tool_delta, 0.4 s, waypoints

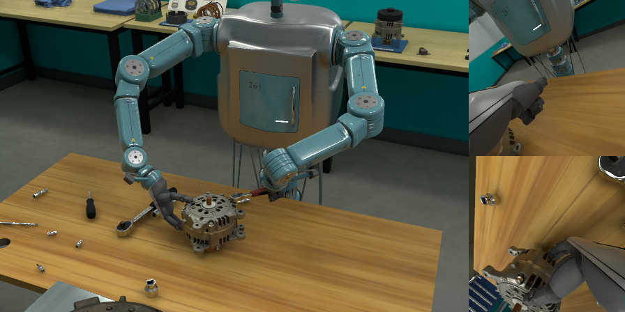R -129 864 1236, 87 0 -49, -1 100 -1, 80, tips 21 -1 125, 22 94 125, 3 94 125. L 112 860 1251, 16 99 0, 33 -5 -94, 0, tips 54 -100 78, 24 -43 56, 5 -40 53. Base. Camera 958, -1 48 87, 100 1 0

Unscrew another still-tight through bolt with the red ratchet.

R498501505500501502485t506556489i498463496m501480498 L498472498503504475500t500500500i500495499m500495499 B500500499
